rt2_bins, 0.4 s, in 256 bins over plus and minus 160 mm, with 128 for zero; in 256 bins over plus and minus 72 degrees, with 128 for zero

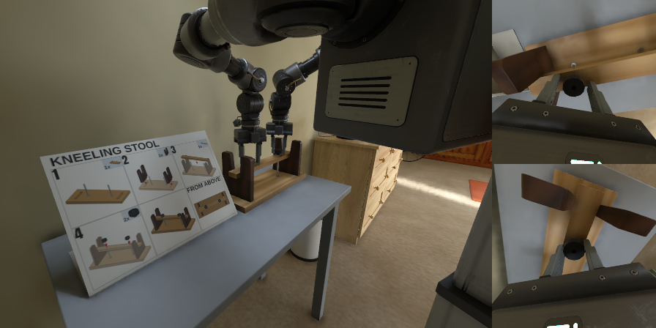R 621 -92 142, 0 0 -100, -61 -79 0, 36. L 549 84 141, 0 0 -100, -5 -100 0, 54. Base. Camera -156 438 393, 86 -41 -32, -43 -90 0

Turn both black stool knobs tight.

0 128 128 128 128 128 128 255 128 128 128 128 128 127 192 128 128 128
